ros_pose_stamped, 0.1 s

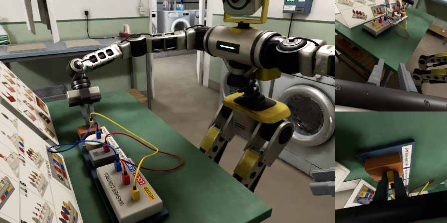R 603 -142 62, 1 59 -81, -100 2 -1, 13. L 358 520 159, 37 -79 -49, -91 -43 -1, 32. Base. Camera 772 685 461, -46 -78 -41, -86 51 -1
right_pose: {position: {x: 0.6031, y: -0.1423, z: 0.0624}, orientation: {x: -0.667, y: 0.677, z: 0.216, w: 0.223}}
right_gripper: {position: 0.0128}
left_pose: {position: {x: 0.3582, y: 0.5197, z: 0.1587}, orientation: {x: 0.728, y: -0.464, z: 0.427, w: 0.268}}
left_gripper: {position: 0.0319}
base: {forward: 0.0000, left: 0.0000, turn_left: 0.000}

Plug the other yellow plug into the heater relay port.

right_pose: {position: {x: 0.6035, y: -0.1435, z: 0.0575}, orientation: {x: -0.667, y: 0.681, z: 0.211, w: 0.216}}
right_gripper: {position: 0.0000}
left_pose: {position: {x: 0.3594, y: 0.5195, z: 0.1582}, orientation: {x: 0.729, y: -0.464, z: 0.426, w: 0.269}}
